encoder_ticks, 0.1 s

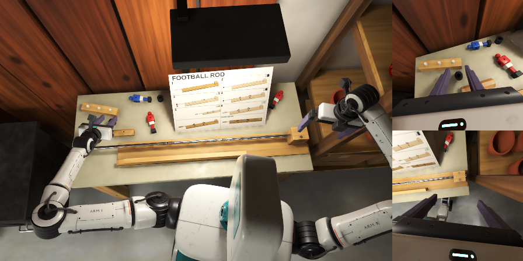R joints 149 43 -123 92 -50 100 -139, 414 -258 303, 0 0 -100, 0 -100 0, 128. L joints 46 119 -74 113 -77 16 -3, 401 583 67, 70 6 -71, 9 -100 0, 47. Torso joints 211. Base. Camera 9 108 1216, 33 6 -94, 19 -98 0
3741,2534,652,3100,1483,3189,468,128,2567,3401,1211,3331,1175,2231,2014,47,211,0,0,2048

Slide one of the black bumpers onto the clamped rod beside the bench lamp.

3742,2532,653,3097,1484,3192,467,128,2557,3386,1189,3324,1156,2201,2021,47,210,0,0,2048
